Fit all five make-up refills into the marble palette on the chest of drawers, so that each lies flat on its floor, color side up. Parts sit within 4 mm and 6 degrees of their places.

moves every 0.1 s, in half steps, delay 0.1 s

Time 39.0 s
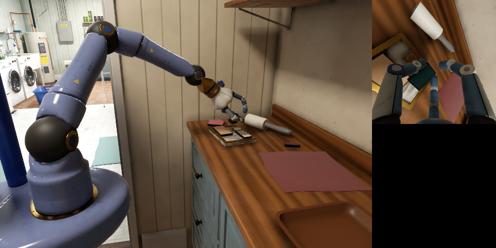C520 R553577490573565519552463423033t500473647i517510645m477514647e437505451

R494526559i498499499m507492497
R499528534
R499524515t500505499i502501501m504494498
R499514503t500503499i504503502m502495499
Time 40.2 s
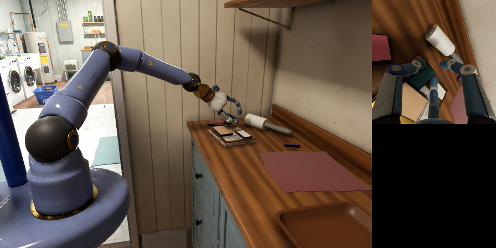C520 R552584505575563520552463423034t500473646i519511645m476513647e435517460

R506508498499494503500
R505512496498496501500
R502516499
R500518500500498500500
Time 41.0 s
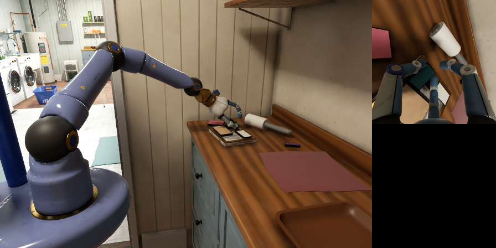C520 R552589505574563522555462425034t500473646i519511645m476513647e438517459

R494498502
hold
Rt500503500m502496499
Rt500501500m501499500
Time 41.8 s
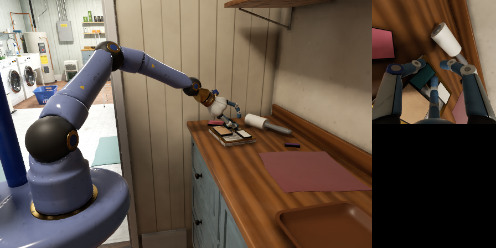C520 R551589505574563522555462425036t500472647i519512645m476515647e437517460

Rt500498500
Ri505502501
Ri504502501m499500499
Ri504502501
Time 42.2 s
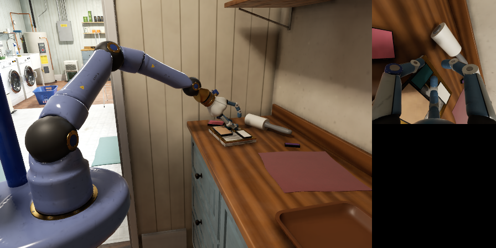C520 R551589505574563522555462425042t500469647i523513646m474515647e437517460

hold
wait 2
R499498498
hold
R500496500
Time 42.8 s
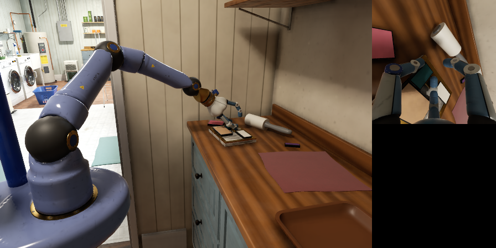C520 R551589505574563522555462425044t500469647i526515646m473515647e437517459

hold
hold
hold
R501486497t500502499i498499499m503499499
R504472494500502500500t500506498i494496498m507496498
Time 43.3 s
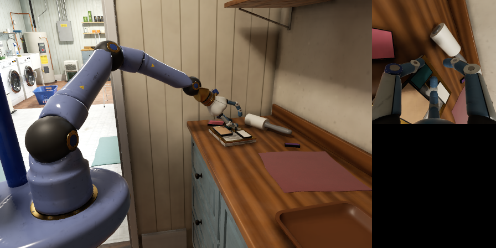C520 R551589505574563522555462425044t500469647i526515646m473515647e437517459

R521464480500510500500t500501500i500499500m501500500
R541466465499518498500t500503499i497498499m503498499
R562476447499524498500t500499501i501501501m500500501
R575486435499528498500i499500500m501500500
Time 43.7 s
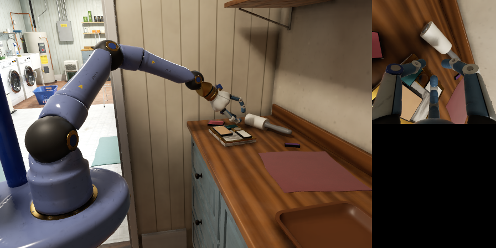C520 R554583502575563519551462423037t500473646i523513646m477513646e437517459

R581494428499532498500t500503500i495498499m505498499
R583500428499532496500t500503501i497499501m502499501
R584504430499532496500t500501500i500500501m500500501
R582508430499532496500t500504499i497498499m504498499
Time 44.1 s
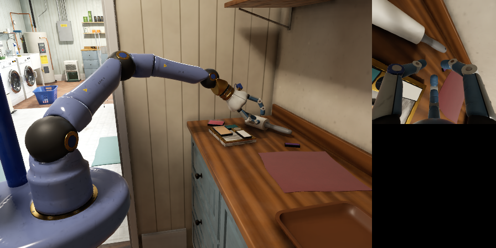C520 R572580486578562500530461413031t500475646i520512645m480512645e447527461

R572514438499528496500t500501500i501500500m499500500
R557520449499522496500t500504499i496497499m504498499
R535526467499514498500t500500501i500500501m500500501
R518530484501508497500t500501500i499499500m501499500
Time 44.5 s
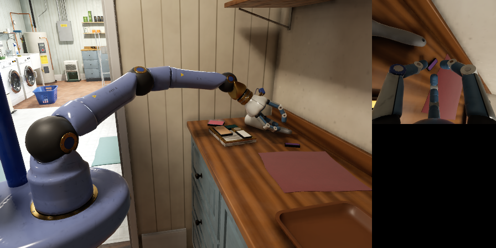C520 R587583472577561483511460409029t500477646i519511646m481511646e461539459

R506524494t500504499i495497498m505497498
R502516499t500501500i499499500m501499500
Rt500504499i496498499m504497499
R500502500t500498501i503502502m497502502
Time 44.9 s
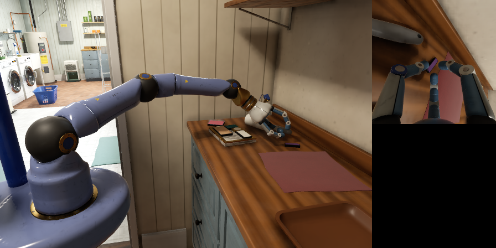C520 R590588470577560480507460409022t500480646i516509645m484509645e464543458

hold
hold
hold
hold
hold
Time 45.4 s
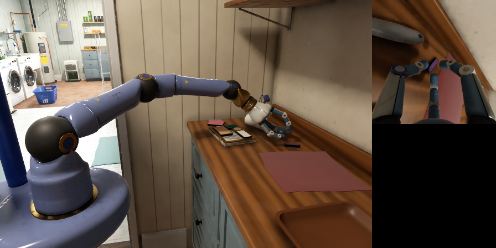C520 R590588470577560480508460409027t500478646i519511647m481511647e464543458

R504502494
R511506488500498500500
R518512479
R521516476499496498500
R518520479
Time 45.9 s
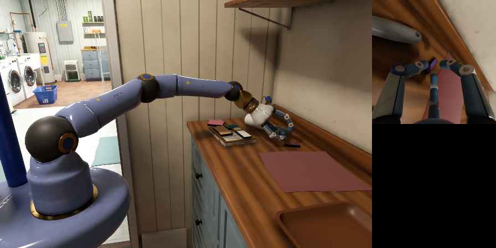C520 R592590468578560481508460409027t500478646i519511647m481511647e465544457

R514522485
R509522490
R503520497500498500500
R500516500
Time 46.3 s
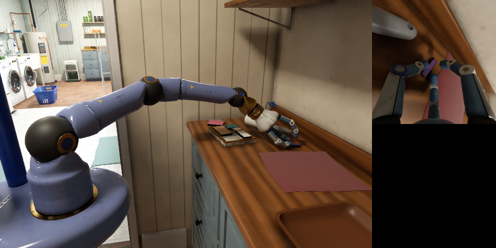C520 R595594464578559482509460409027t500478646i519511647m481511647e468546456

R498512501t500503500i497498500m503498500
R500510500t500504500i495497500m505497500
R499510498t500504501
Rt500503501i496498500m503497500
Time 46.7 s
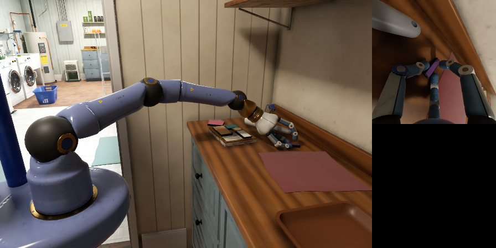C520 R595597465579559483510460409021t500482646i517510647m484511647e467547456

Rt500500499i497498498m503497498
Rt500501498i496497497m505495496
hold
Rt500503500i496498499m506494498
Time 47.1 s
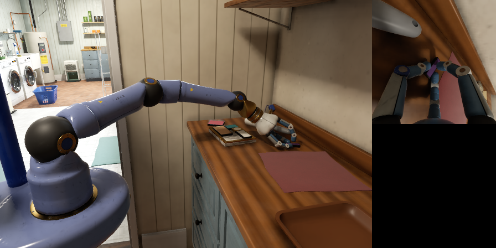C520 R595597465579559483510460409015t500484645i512507645m486510646e467547456

R499506498m505494498
hold
hold
hold
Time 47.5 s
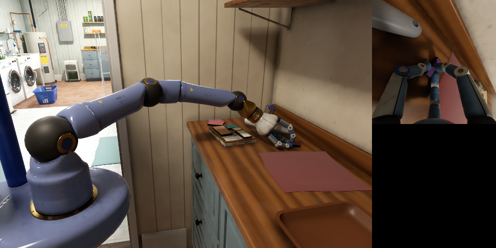C520 R595597465579559483510460409011t500485646i508505644m487510647e467547456

R501490496
R499472498
R492446503500490500500i501500500m503494498
R484434508503478501500i501501500
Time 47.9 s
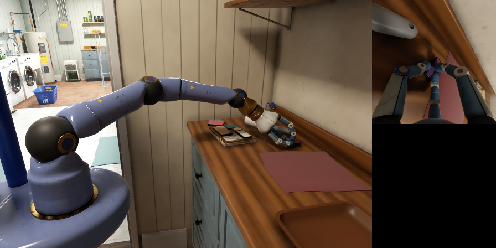C520 R595593464579559483511460409011t500484646i508505644m487510647e467545456

R471444508505464503500m502494498
R463462510506454504500
R458478514506450504500
R460486518506448504500
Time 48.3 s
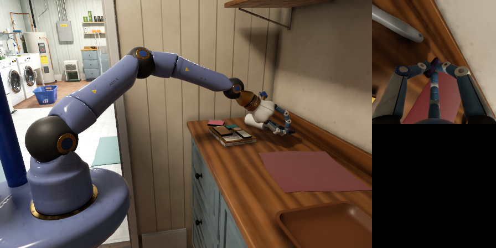C520 R588583467579561507536463414013t500483646i509506644m486509647e463522450

R460486520506446506500t500504498i500499500m504495497
R460484520506446506500i499499500m505495497
R462484519506446506500
R464486518506446506500
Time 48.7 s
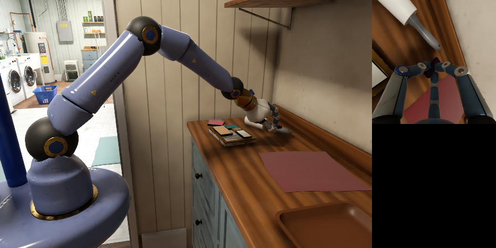C520 R579582472569563537566467433012t500483646i509505644m487509647e472502422

R465488516507446508500
R465492516505444509500
R467494515505446509500
R467496515505446509500e545554428
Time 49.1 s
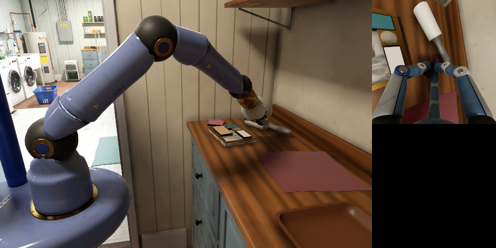C520 R571580477550564558586470459012t500484646i508505644m487509647e483503397

R465500516503446509500
R465502514501446510500m504494497
R465504516501446508500
R466506518501448508500
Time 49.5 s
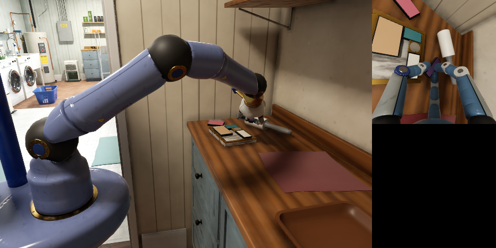C520 R562579482517566573597476499012t500483646i508505644m487509646e490513387

R464508518499448509500
R464510518497448509500m503494498
R468512517496454508500
R472514516497460505500
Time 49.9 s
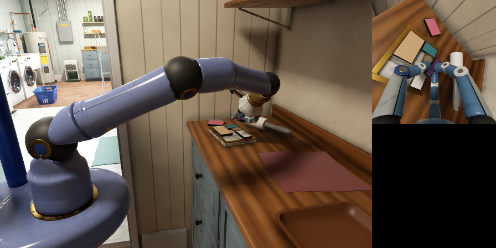C520 R553580487486567573592481535012t500483646i508505644m487509646e496524393

R479516511497470505500
R485520507497480503500
R491520503499488503500
R496514499i501500500m503495498
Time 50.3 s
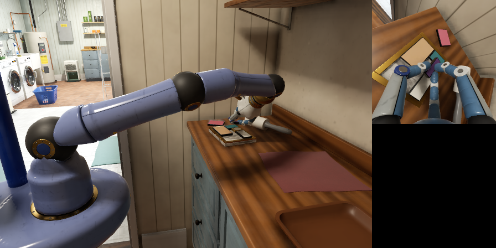C520 R549584489471568568583483553012t500483646i508505644m486509647e499534402

R499508498i501501500m502495498
hold
hold
R500500500
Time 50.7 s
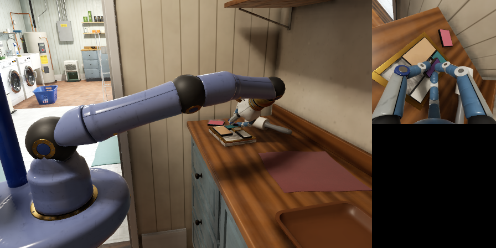C520 R548585489469567567583484554013t500483646i509505644m486509647e499536403

hold
hold
hold
R497510503497492499500
R496522506496486499500
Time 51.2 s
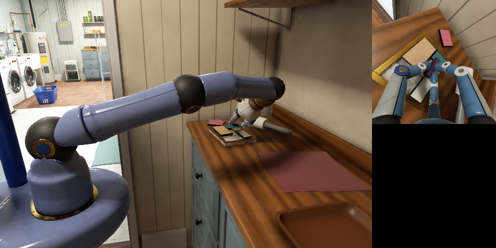C520 R548585489469567567583484554013t500484646i509506644m485509647e499536403

R496524506496490499500m504496498
R498514501
R499508498
R500508500
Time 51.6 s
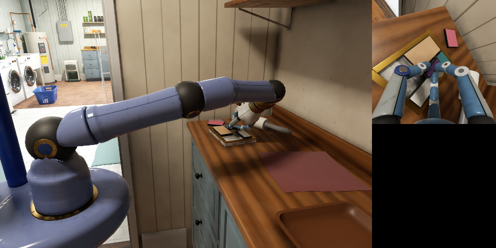C520 R548589489466569564579485559013t500484646i509506644m486509647e499541408

R503504501
R504500501
R503500503
R502500506501500497500
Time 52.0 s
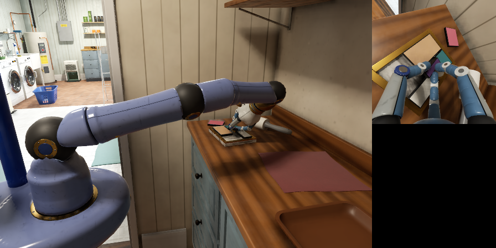C520 R548590490466569564579485559013t500484646i509506644m486509647e499542409

R499502503505498484500
R494504500509494472500
R491502499509494472500
R494500500508496478500t500502499m503497499
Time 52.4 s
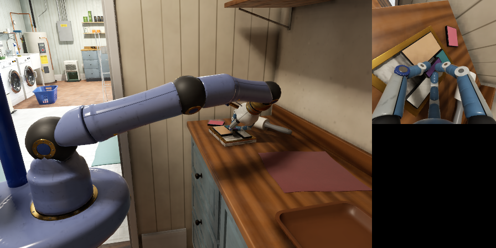C520 R548591490472570565576475560013t500484646i509506644m486509647e499537404

Rt500501500m501499500
R497500499501500496500t500499500m499500500
R498500501t500499500i501501500m499500500
Rt500498499i502501500m498501499
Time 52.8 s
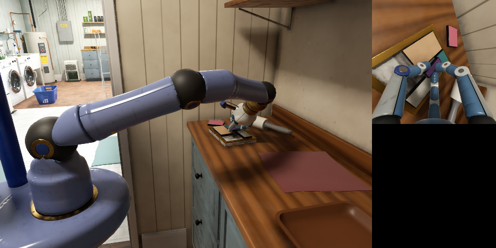C520 R547591490478571567572465561014t500483646i509506644m485510647e499532399

Rt500498500i503501500
Ri502501500
R500500500i502501500m499501500
Ri503502501m499500500
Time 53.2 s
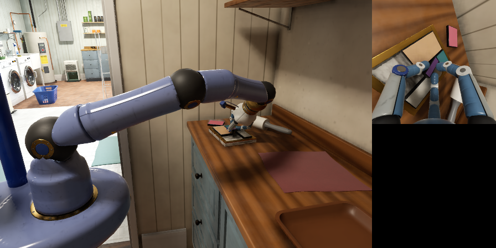C520 R547591490478571567572465561018t500481646i511507644m484511646e499532399

Ri504502501
hold
Ri502501501
hold
R500498500
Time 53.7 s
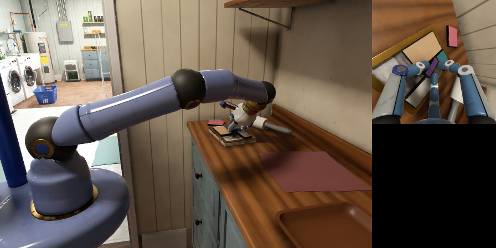C520 R547591490478571567572465561022t500481646i515509645m483511646e499532399

hold
R500496500
hold
Ri501500500
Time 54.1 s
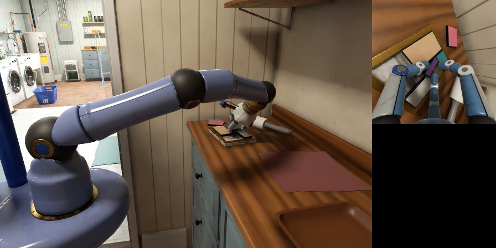C520 R547591490478571567572465561022t500480646i516509646m483511646e499532399

Rm500499500
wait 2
R499498496
R500498494
R499500492
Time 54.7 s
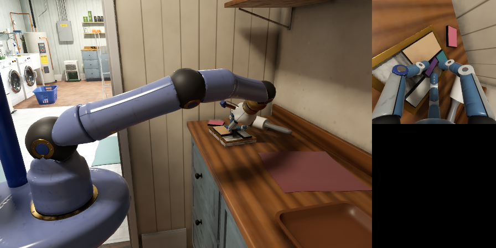C520 R547591490478571567572465561022t500480646i516509646m483510646e498532399

R499500492
R498500494i501501501
R497500497
R496500499
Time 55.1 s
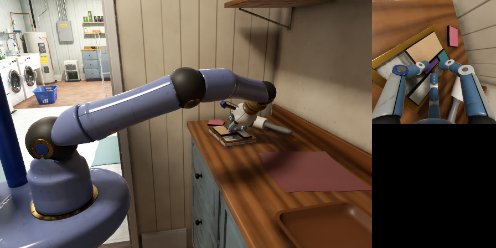C520 R547591489478571567572465560022t500480646i516509646m483510646e498531397

hold
R497498499
hold
hold
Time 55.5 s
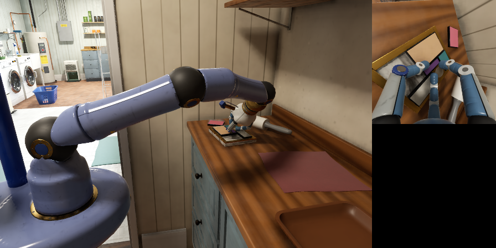C520 R546591488478571567572465561023t500480646i517510647m483510646e498530397

R498500501
hold
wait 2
R500486500
R499472503
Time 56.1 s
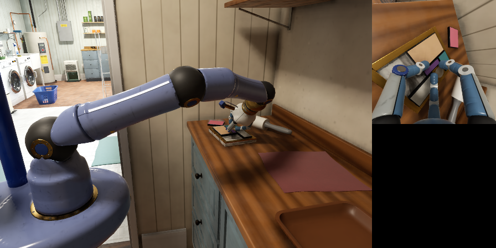C520 R546591488478571567572465561023t500480646i517510647m483510646e498530397

R492458513500508500500
R482452529497516499500t500497500i502501500m497502500
R470458550493526498500t500491500i507504500m493504500e472442510
R462474570491534499500t500497500i502501500m498501500
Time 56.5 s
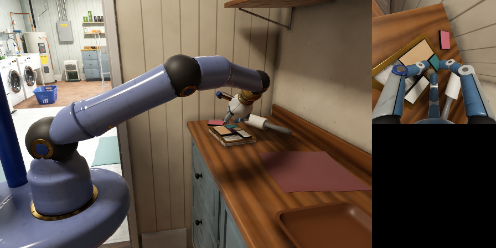C520 R544582493484572567576466555026t500479646i518510647m482511646e496524397

R458488577491540499500t500494500i506503500m495503500
R458496577491542499500t500498500i503502500
R458500577491542499500t500492500i507505500m492504500
R460504575491540499500t500498500i502502500m497501500
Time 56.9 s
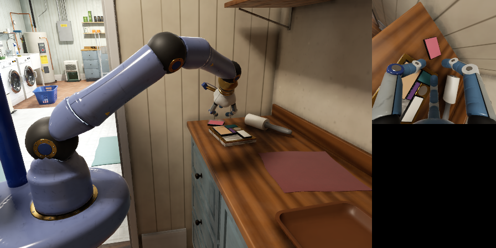C520 R537580507501576565587468536037t500473646i523513647m477513646e487512405

R465508566494536500500t500494500i506503500m494503500
R470512556494530500500t500490500i509505500m492505500
R481520538496522499500t500485500i513507500m487508500
R488526521497514499500t500483500i515509500m485509500
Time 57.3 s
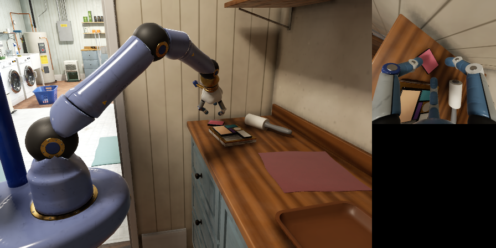C520 R530582522517579559594470513056t500463647i531518647m469518647e476506421

R496522508t500486500i513507500m487508500
R499514503m492505500
hold
Rt500499500
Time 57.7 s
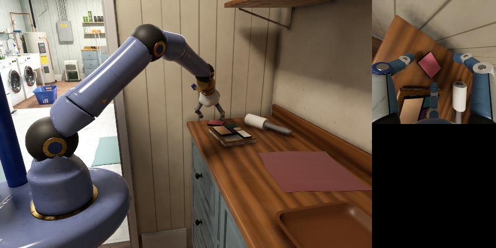C520 R529586524520580557595470509088t500447647i545526647m455526647e474506425

hold
R500502500
hold
hold
hold
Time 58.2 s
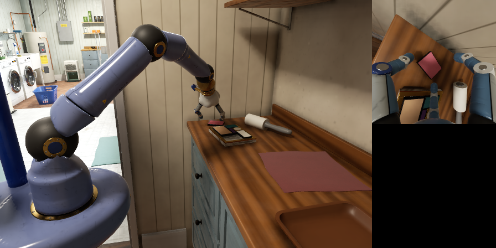C520 R529586524520580557595470509089t500447647i546526647m454526647e474507426

R505502503
R511508507
R516514511
R522518514
R520520514500498500500
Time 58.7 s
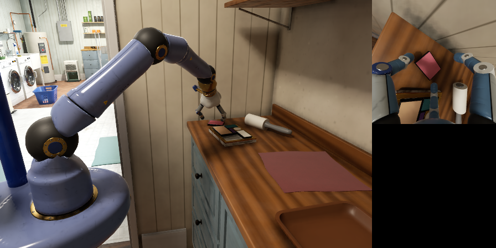C520 R531588525520580557595470509089t500447647i546526647m454526647e475509427

R514524510
R508522504
R504520501
R502516499
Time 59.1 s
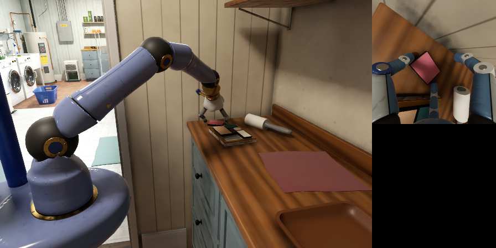C520 R534593527519580557595470510090t500447647i546526647m454527647e478515430

R500512500t500503500i498499500m502498500
R500508500t500505500i496498500m504497500
R500510500t500505500
Rt500505500i496498500m504496500
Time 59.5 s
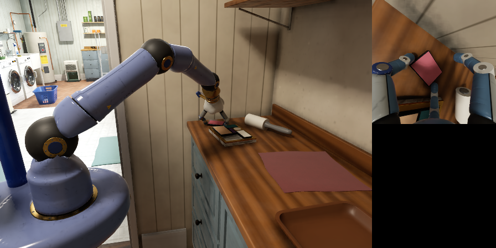C520 R534595527519580557595470510086t500449646i545526647m456527646e479516430

Rt500502500m502497500
Rt500505500i494497499m506495500
Rt500507499i492495498m508493499
Ri493496499
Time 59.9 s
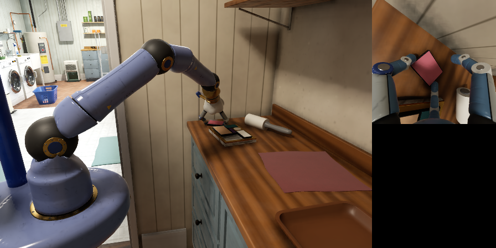C520 R534595527519580557595470510079t500451646i541523647m460525646e479516430

Rt500509499i494496499m508493498
Rt500509500i496498500m508492499
R503506501
hold
hold
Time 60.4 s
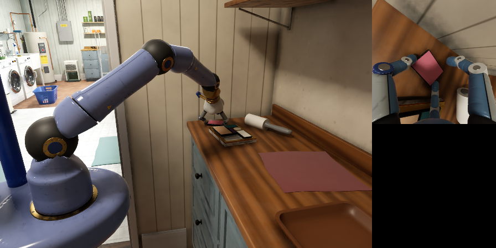C520 R534595527518580557595471510070t500453646i532518645m462526646e479516430

R503492501m507490499
R504474499
R503446491499498498500
R504430475499492498500
R512434443497480499500
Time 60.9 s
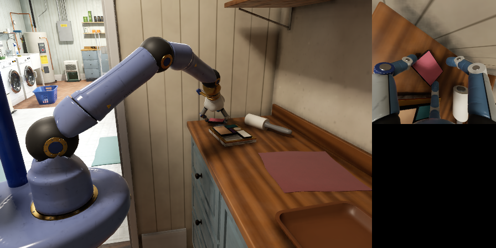C520 R534590527519580557595470511070t500453647i531518645m462526647e478514428

R521450411494468502500
R524468391492462503500
R524482384492458503500
R526492382494458502500m507489498
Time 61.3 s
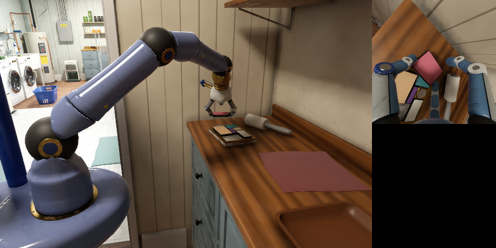C520 R538579510508582557591471530070t500453647i531518645m462526647e482508415

R526500384495458504500
R522506396494462502500
R517512414494470502500e524524458
R511520439494478502500
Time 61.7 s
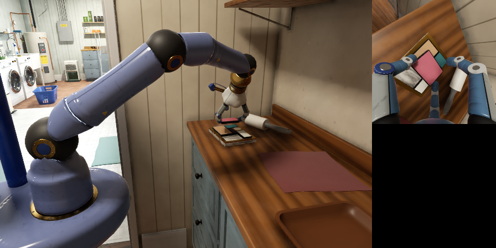C520 R542579486491584553579473556070t500453647i531518645m462525647e488511401

R508526461496486501500
R502522482
R500516494
hold
